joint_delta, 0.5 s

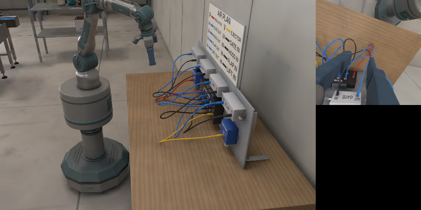R joints 40 16 82 11 82 -46, 469 -305 1098, 13 14 -98, -9 99 13, 44. Torso joints 50. Base. Camera 487 -1783 1663, 1 87 -50, 100 -1 -1

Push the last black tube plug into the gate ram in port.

done
